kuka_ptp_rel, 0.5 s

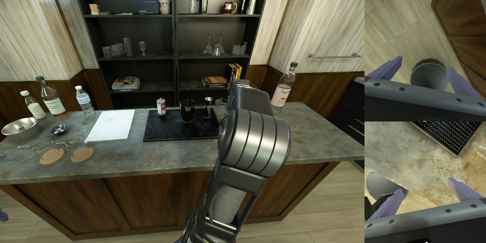R joints 74 -13 9 100 -7 74 -65, 195 -576 84, 0 0 -100, 0 -100 0, 110. L joints -32 27 -33 78 -6 80 4, 549 198 84, 0 0 -100, 0 -100 0, 110. Torso joints 538. Camera 28 -67 578, 52 -61 -61, -76 -65 0

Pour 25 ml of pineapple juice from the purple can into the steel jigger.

R: PTP_REL {A1 -5.61, A2 3.23, A3 9.01, A4 -1.32, A5 -3.57, A6 0.65, A7 15.24}
R: GRIP(106.0)
